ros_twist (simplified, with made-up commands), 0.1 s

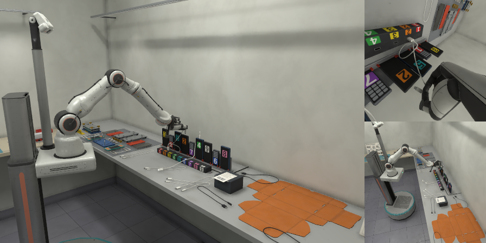R 852 280 980, 96 10 -26, -18 94 -28, 0, tips 24 56 155, 27 74 157, 10 64 89, -15 61 80, -31 59 72. Base. Camera 106 -1652 1538, 34 91 -24, 94 -35 -1

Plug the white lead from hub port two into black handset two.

twist: {linear: {x: 0.003, y: -0.006, z: -0.005}, angular: {x: -0.01, y: -0.07, z: -0.01}}
gripper: {position: 0.000}
thumb: {thumb_x: 0.000, thumb_y: 0.000, thumb_z: 0.000}
index: {index_x: 0.000, index_y: 0.000, index_z: 0.000}
middle: {middle_x: 0.000, middle_y: 0.000, middle_z: 0.000}
ring: {ring_x: 0.000, ring_y: 0.000, ring_z: 0.000}
little: {little_x: 0.000, little_y: 0.000, little_z: 0.000}
cmd_vel: {linear: {x: 0.000, y: 0.000}, angular: {z: 0.00}}
